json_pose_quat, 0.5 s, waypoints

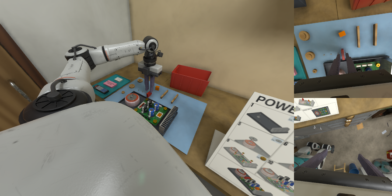R 275 -416 216, 0 0 -100, 0 -100 0, 128. L 397 486 64, 0 0 -100, 38 -92 0, 23. Base. Head 58 42. Camera 115 70 441, 40 63 -67, 84 -54 0
{"right": {"position": [0.275, -0.416, 0.216], "rotation": [0.000, -1.000, -0.001, 0.000], "gripper": 0.128}, "left": {"position": [0.397, 0.486, 0.064], "rotation": [0.001, -0.981, -0.194, -0.002], "gripper": 0.023}, "base": [0.000, 0.000, 0.000], "head": [1.004, 0.733]}

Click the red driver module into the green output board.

{"left": {"position": [0.397, 0.486, 0.031], "rotation": [0.001, -0.981, -0.193, -0.002]}, "head": [1.002, 0.733]}
